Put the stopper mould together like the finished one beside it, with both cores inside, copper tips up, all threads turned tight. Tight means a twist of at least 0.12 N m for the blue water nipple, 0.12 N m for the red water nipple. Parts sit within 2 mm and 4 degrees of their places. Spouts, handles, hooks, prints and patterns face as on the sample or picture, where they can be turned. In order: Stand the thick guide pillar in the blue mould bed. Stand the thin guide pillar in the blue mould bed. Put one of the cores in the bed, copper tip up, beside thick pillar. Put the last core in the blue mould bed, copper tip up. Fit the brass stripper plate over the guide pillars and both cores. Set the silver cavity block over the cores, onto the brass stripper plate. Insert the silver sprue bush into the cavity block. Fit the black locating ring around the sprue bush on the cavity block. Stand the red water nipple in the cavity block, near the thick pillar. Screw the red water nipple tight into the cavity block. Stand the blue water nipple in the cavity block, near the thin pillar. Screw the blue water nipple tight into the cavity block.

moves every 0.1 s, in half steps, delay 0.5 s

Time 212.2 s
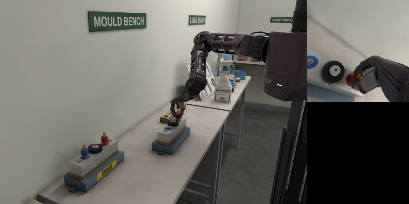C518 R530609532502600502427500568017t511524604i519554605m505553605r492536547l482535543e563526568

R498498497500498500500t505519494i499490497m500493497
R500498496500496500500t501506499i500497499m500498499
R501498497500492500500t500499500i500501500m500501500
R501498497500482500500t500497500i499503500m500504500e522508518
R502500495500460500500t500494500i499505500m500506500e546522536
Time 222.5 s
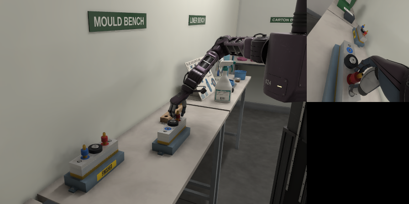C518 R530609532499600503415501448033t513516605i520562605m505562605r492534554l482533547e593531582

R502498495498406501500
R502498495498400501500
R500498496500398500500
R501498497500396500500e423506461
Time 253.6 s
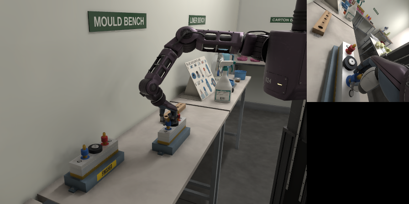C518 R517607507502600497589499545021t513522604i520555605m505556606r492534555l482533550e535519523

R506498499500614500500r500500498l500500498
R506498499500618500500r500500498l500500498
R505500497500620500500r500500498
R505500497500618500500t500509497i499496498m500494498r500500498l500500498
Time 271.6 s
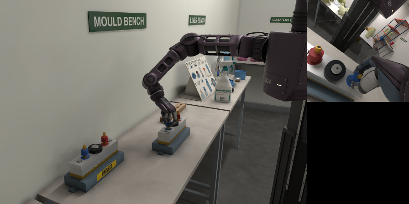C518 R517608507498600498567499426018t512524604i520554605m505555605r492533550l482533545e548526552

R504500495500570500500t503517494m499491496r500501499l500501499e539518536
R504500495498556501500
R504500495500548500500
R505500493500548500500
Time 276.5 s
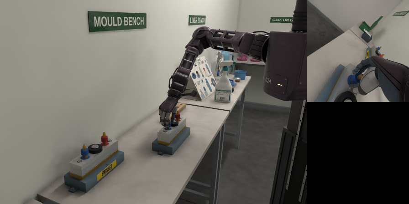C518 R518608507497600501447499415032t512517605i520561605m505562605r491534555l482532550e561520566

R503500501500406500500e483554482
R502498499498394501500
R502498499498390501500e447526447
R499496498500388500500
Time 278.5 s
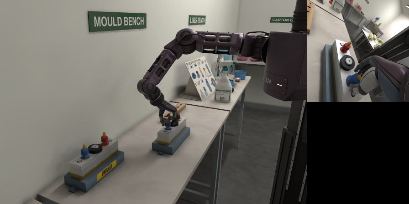C518 R517608507502600497596499527032t512517605i520561605m505562605r491533556l482532550e536521526

R502500499500508500500t501507498i499498500m500498499r500500499
R503498498500514500500t501514496i499495499m500495498r500500498l501501498
R504498500500532500500m500495498r500500497
R506498499500554500500t501511497i500497499m500496498e513522548
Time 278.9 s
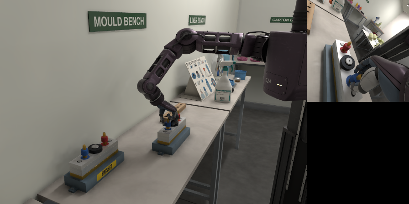C518 R517608507502600497597499526023t513521605i520557605m505557605r491533556l482532550e536521526

R506498499500578500500t501512497i500497499m500495498r500500498l501500498e524530574
R507498501500598500500t501514496i499496499m500494498r500500498l500500498e535530586
R507500501500610500500t502517495i499495499r500500498
R508498498500614500500t503519493i499494498m499493497r500500498l500500498
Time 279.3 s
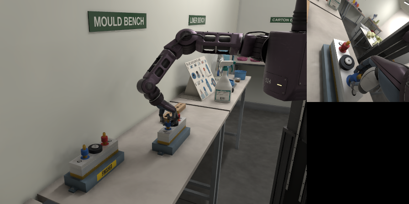C518 R517608507502600497598499519019t513524604i519555605m505556605r491533554l482533549e536522527

R508498498500614500500m499492497r500500498
R507498496500614500500t503520493i499492498m499490497r500500498l500501498
R505498497500614500500r500501498
R504498495500614500500r500501498
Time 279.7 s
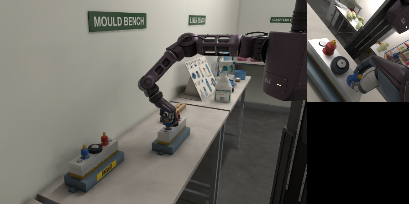C518 R517608507500600497594499465019t512524604i519555605m506556604r491533552l482533546e540526538

R504498495498602501500
R502500496499584503500
R502500496501572502500t503518494i499493498r500501499l500501499e528490525
R502500496501564502500e522496519
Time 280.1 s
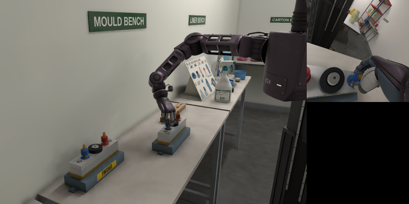C518 R517608507498600499543500410018t512525604i519555605m504556605r492533550l482534544e550527555

R502498496498552501500t502517495m501491497e508490507
R504498495497540499500t502516495r500501499e504496502
R503500494499534498500t501515495i499493498
R502500496500534500500t502514495i499495498m500493497
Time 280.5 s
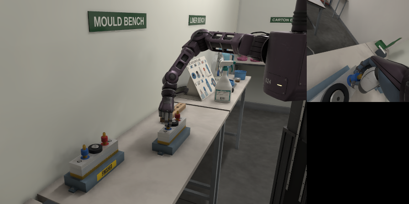C518 R518608507497600501479500402017t512525604i519555605m504556605r492534548l482534544e559523564

R503498498500536500500t503513496i500496499m500494498
R502500496500540500500
R502500496502560499500t503516495i499493498m499491496
R501500497502582499500t503519494i499492498m499489496
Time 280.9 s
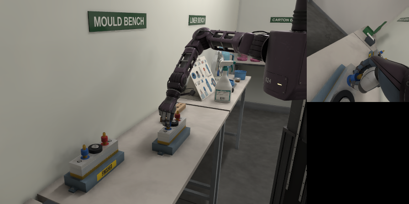C518 R518608507497600501448499414018t512525604i519554605m505556605r492535547l482535543e561522566

R500498496501588502500
R498498497501578502500t503518494
R499498498501550502500t503517494m500490496
R501498497501524502500t502515495i499494498m500492497
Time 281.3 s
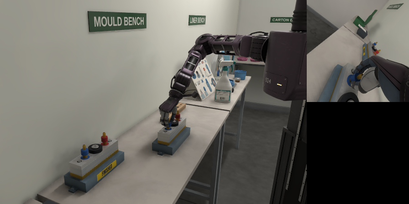C518 R518608506498600502428499430018t512525604i520555605m506556605r492536547l482535543e566529570

Rt501513496i499496499
Rt501512496m500493497
Rt501511497
Rt502516495i498493498m500491497
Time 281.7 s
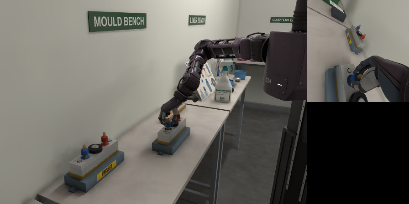C518 R517608506499600503402499479017t513525604i520554605m505556605r492536547l482535543e564536568

Rt503527489i498488496m500486494r500500501
R502498499500504500500t504531486i498486495m500484493
R502498499500510500500t504532485i498485494m500482492r500501500
R499498498500518500500
R499498498500528500500
R501498497500534500500
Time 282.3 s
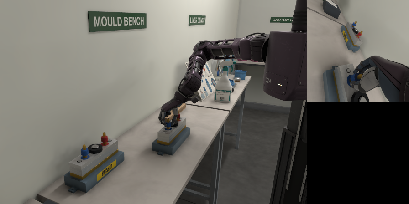C518 R517608506498600503402499482018t513525604i520554605m505556605r492536547l482535543e563537567

R501498497500532500500
R502498499500522500500e486498487
R502498499500512500500
hold
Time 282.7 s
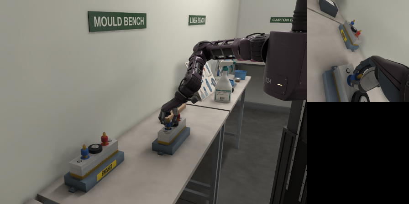C518 R517608506499600503401499488016t513526604i520553605m505556605r492536547l482535543e562537566

hold
hold
Rt506530486
hold
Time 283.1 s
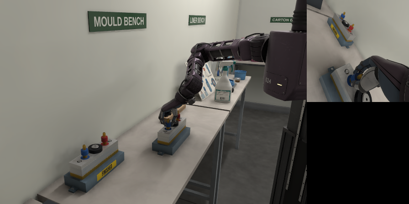C518 R517608506499600503400499508016t512526604i520553605m506556605r492537547l482535543e559539563

hold
R502498499500512500500
R502498499500522500500
R502498499500524500500
R502498499500520500500
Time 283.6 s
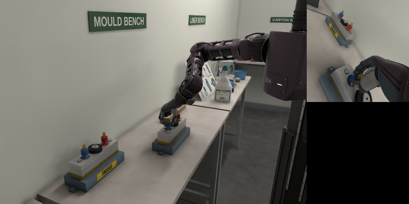C518 R517608506500600503400499510016t512526604i520553604m506556605r492537547l482535543e559538563

R502498499500514500500
Ri497487496
hold
hold
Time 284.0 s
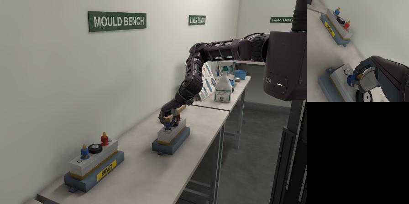C518 R517608506500600503402499519016t512526604i520553604m506556605r492537547l482535543e558539562

hold
R502500496500508500500t506528487i498488495m499483492e483482487
R501500497500516500500t506527488m499484493e469464474
R502500499502520499500i498488496e465456471
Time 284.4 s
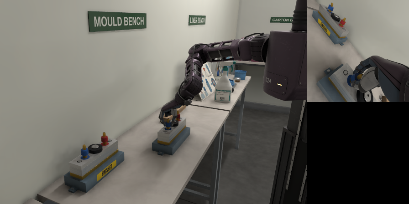C518 R517608506500600503403500526016t512526604i520553605m506556605r492537547l482535543e556540560

R502498499502516499500t507527488e475466475
R502498499502510499500t508529487m498483492
hold
Rt507528487
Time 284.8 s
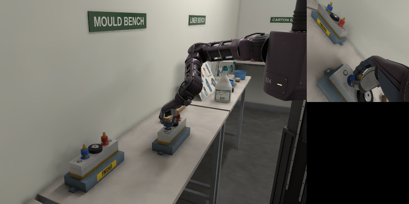C518 R517608506500600503404499529016t512526604i520553605m506556605r492537547l482535543e555539560

hold
hold
R502500499500516500500e479472475
R502500499500532500500e461452451
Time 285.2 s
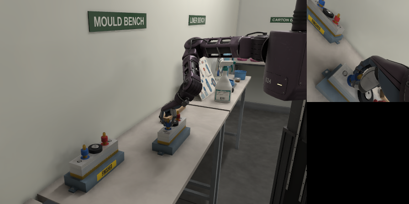C518 R517608506501600503407500537016t512526604i520553605m505556605r492537547l482535543e550532555

R500498500500546500500i497487495
R500498500501552502500
R500498500501548502500e467460438
R500498500502538499500e476466449
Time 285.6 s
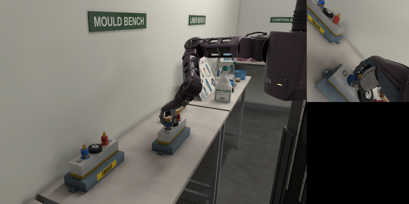C518 R517608506501600503407500538016t512526604i520553605m503556605r492537547l482535543e550532555

R502498499502524499500t513529487
hold
Rt516529486m501482492
hold
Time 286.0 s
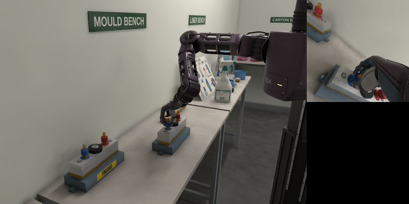C518 R517608506501600503423499564015t508526604i520553605m503556605r492537547l482535543e543524544

hold
R504498500500508500500t517529487m501483493e498494497
R504498500500516500500e495492487
R503498498500520500500
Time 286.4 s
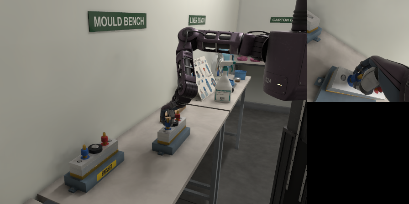C518 R516609506502600503432499573015t506526604i520552605m503556605r492537547l482535543e540520537

R503498498500518500500t518527488m498484493e496494489
Rt518526489i497489496m498484493
Rt517525489
Rt506521491i498492497
Rt491508497i499494498m500489496
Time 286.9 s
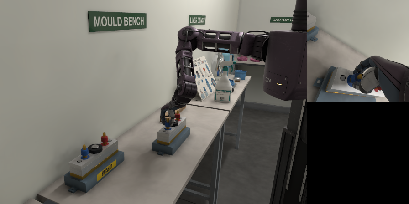C518 R517608506502600503437499577016t507526604i521552605m506556605r492537547l482535543e539520536

Rt491504499m499491497
R508498493t491504499i500495498m499492497
Rt491500501i500496499m499492498
Rt490496503i500498500m500494499
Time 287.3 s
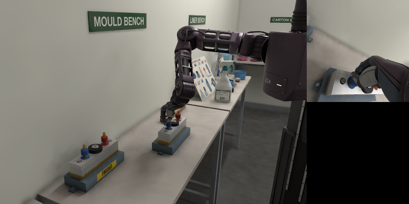C518 R516608507502600503441499581000t525544597i519548603m505551604r492537547l482535543e539519534

Rt490493503i500499500m500496499
Rt491492503i501501500m501497498
R507498496t491484505i501506501m501503500r500499501l500500502
Rt490475505i501512501m501510500r500499504l501497504
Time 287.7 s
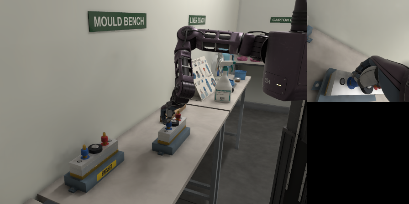C518 R516608507502600503442499581000t524544599i519548604m505551605r492537547l482535543e538519534

R504496495t490473505i500513501m500512500r500498505l501498506
Rt489475503i500510500
R499496498t493486500i500505500l500500503
R497496499t498496500r500500502
Rt501501500l500500501
R501498497r500500502
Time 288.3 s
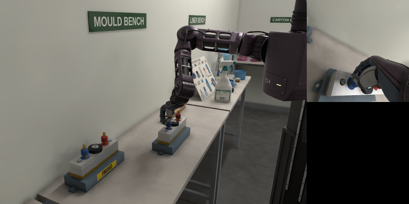C518 R516608506502600503442499581006t522536601i520554605m506555605r492536548l482535544e538519534

hold
Rr500500501
Rr500500501
hold
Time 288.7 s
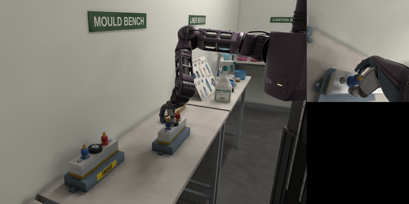C518 R516607506502600503442499581039t511512604i520564605m505564605r492534553l482533549e539518534

Rr500499501
hold
R502498499500498500500t500501500
R502500499500486500500t500509499i500496500m500496500r500500499
R503500498498474501500t500501500i500499500m500499500r499500500
R504500500498464501500t501513498i500493499m500494499r500500499l500500499
R504500500498460501500t500498500i500501500m500500501r500500501l500500501e510488522
R504500500500460500500i500501500
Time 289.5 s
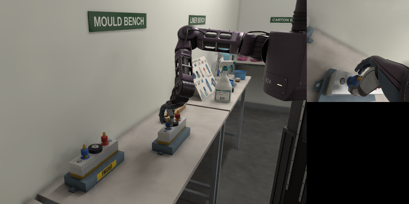C518 R516607506502600503441499581037t513514604i520564605m505564605r492534556l482533550e539519534

R504500500500460500500t499494501m500502501l500500501e514500529
R504500500498460501500e522512547
R504500500498460501500t500499500e526516554
R504500500498460501500e528520549
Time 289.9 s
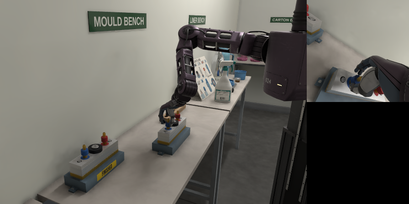C518 R516608506502600502427500569026t513521604i520560605m505561605r492534555l482533549e540518537

R504500500498460501500e530518549
R504500500500460500500e532518548
R503500501500460500500e535518549
R502502499498460501500e536518547
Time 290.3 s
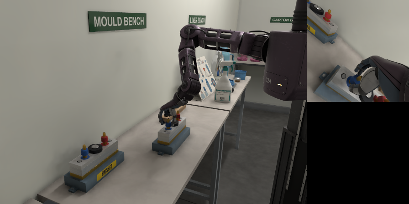C518 R516608506501600502411500546033t513516605i520562605m505562606r492534556l482533550e542518543

R503500501498460501500e537514546
R504500500498460501500e537516541
R503500498497460499500e535512538
R503502501499464498500e532514532
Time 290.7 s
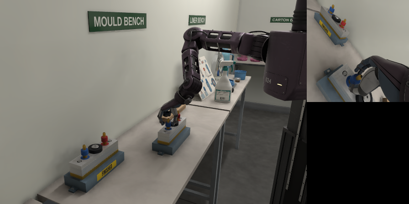C518 R517608507500600502401500517033t513517604i520562605m505562606r492534556l482533550e550522554

R502500499500468500500
R502500499500478500500e518508520
hold
hold
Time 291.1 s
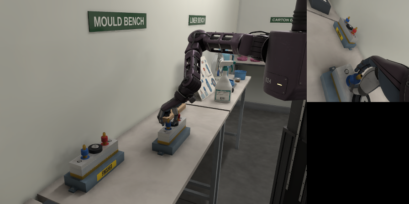C518 R517608507500600501400500493033t513517604i520562605m505562606r492534556l482533550e555524560

hold
hold
Rt500510500i500490500m500494499
hold
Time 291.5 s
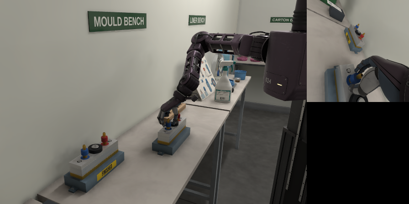C518 R517608507500600500403500474033t513517604i520562605m505562606r492534556l482533550e560526565

Rt500504500i500495500m500494500
Rt500498500m500495500
R501498497t500501500i500498500m500501500
Rt501512497i499492498m500496498r500500498l501500499
Rt502521493i499488496m499492496l501500498
Rt501518495i499490497m500493497r500500497
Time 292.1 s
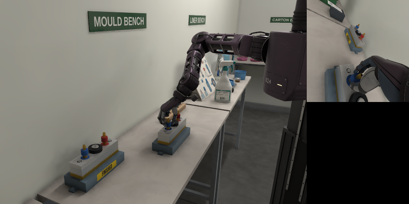C518 R517608507500600500403500474021t513523605i520555606m505557605r492534556l482533550e560526565

Rt501518494i498490497m500492497l500500498
Rt502519494i498490497m500492497r500500498l500500498
R502498499500502500500t502520493i498489497m499491497r500500498
Rr500500498l501500498
R502500499500502500500m500491497r500500498
R502500499500502500500
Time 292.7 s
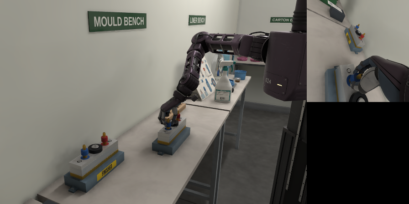C518 R517608507500600500403500474018t513524604i521553605m505555604r492534554l483533549e560526565

R502498499500506500500r500500498l500500498
R502498499500510500500
R502500499500514500500
R502498499500514500500r500501498l500501499
R502498499500512500500
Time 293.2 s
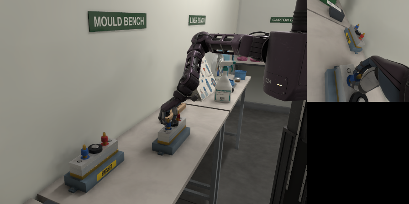C518 R517608507500600500403500475017t513524604i521553605m505555605r492533551l483533546e560526565

Rt504522492i497488496m499489496l500501499e517540513
Rt505525491i497487495m499488495r499501499e520540514
Rt506527489i497486494m499486494l500501499e522536515
Rt506526489m499487494
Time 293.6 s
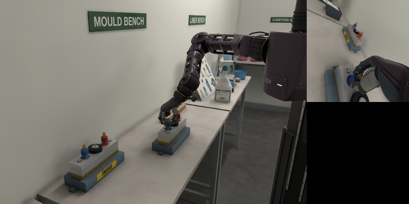C518 R517608507500600500402500480017t512524604i521553605m506555605r492533549l482533544e559527565

Rt506525490i497488496r500501499
Ri497487495
hold
hold
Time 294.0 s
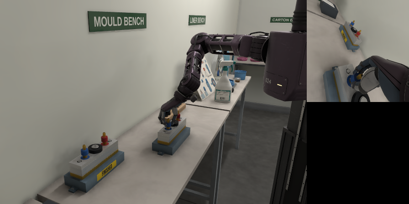C518 R517608506500600500401500485017t511524604i521552605m505556605r492534548l482534543e560530565

R500498500501510502500
R500498500501516502500t507524491m500488495r500501500
R502498499500518500500
R502498499500516500500
